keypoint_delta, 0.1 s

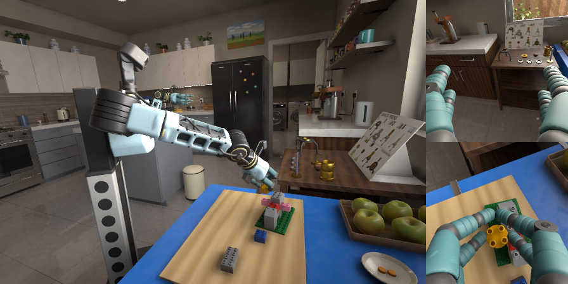R 163 296 625, 50 73 47, 69 0 -73, 0, tips 19 -9 128, 19 5 126, -19 21 132, -19 -21 132. L -168 15 1422, 97 19 -14, -16 14 -98, 112, tips 19 66 131, 19 -66 131, -19 -66 131, -19 66 131. Base. Camera 439, -1 23 97, 100 6 0

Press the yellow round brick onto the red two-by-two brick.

R519510470490499510512500485t500494503i500510505m500495499r500507499 L500500500500500500500500500 B500500500
